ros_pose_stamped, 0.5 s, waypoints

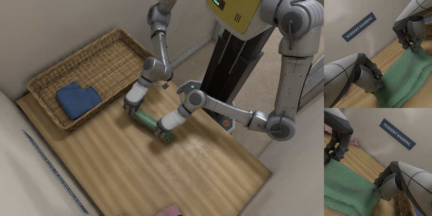R 573 -7 68, 28 7 -96, 92 26 29, 3, tips 17 39 135, 25 58 137, 7 59 137, -11 51 132. L 528 145 68, 30 0 -95, -95 1 -30, 2, tips 17 -40 134, 25 -60 136, 6 -57 136, -11 -52 132. Base. Camera 809 440 1089, -31 -34 -89, -80 60 6
right_pose: {position: {x: 0.5732, y: -0.0072, z: 0.0683}, orientation: {x: 0.599, y: 0.787, z: 0.115, w: 0.093}}
right_gripper: {position: 0.0027}
right_thumb: {thumb_x: 0.0167, thumb_y: 0.0394, thumb_z: 0.1346}
right_index: {index_x: 0.0249, index_y: 0.0578, index_z: 0.1365}
right_middle: {middle_x: 0.0069, middle_y: 0.0588, middle_z: 0.1374}
right_ring: {ring_x: -0.0114, ring_y: 0.0514, ring_z: 0.1316}
left_pose: {position: {x: 0.5278, y: 0.1454, z: 0.0682}, orientation: {x: -0.697, y: 0.701, z: -0.107, w: 0.105}}
left_gripper: {position: 0.0021}
left_thumb: {thumb_x: 0.0168, thumb_y: -0.0402, thumb_z: 0.1342}
left_index: {index_x: 0.0251, index_y: -0.0601, index_z: 0.1362}
left_middle: {middle_x: 0.0061, middle_y: -0.0569, middle_z: 0.1358}
left_ring: {ring_x: -0.0110, ring_y: -0.0515, ring_z: 0.1315}
base: {forward: 0.0000, left: 0.0000, turn_left: 0.000}

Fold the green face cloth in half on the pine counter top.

right_pose: {position: {x: 0.5830, y: -0.0056, z: 0.0517}, orientation: {x: 0.594, y: 0.779, z: 0.160, w: 0.123}}
right_gripper: {position: 0.0000}
right_thumb: {thumb_x: 0.0187, thumb_y: 0.0580, thumb_z: 0.1279}
right_index: {index_x: 0.0222, index_y: 0.0443, index_z: 0.1312}
right_middle: {middle_x: 0.0059, middle_y: 0.0498, middle_z: 0.1324}
right_ring: {ring_x: -0.0114, ring_y: 0.0519, ring_z: 0.1315}
left_pose: {position: {x: 0.5381, y: 0.1470, z: 0.0526}, orientation: {x: -0.690, y: 0.695, z: -0.144, w: 0.145}}
left_gripper: {position: 0.0000}
left_thumb: {thumb_x: 0.0184, thumb_y: -0.0583, thumb_z: 0.1278}
left_index: {index_x: 0.0227, index_y: -0.0474, index_z: 0.1312}
left_middle: {middle_x: 0.0058, middle_y: -0.0512, middle_z: 0.1332}
left_ring: {ring_x: -0.0110, ring_y: -0.0517, ring_z: 0.1315}
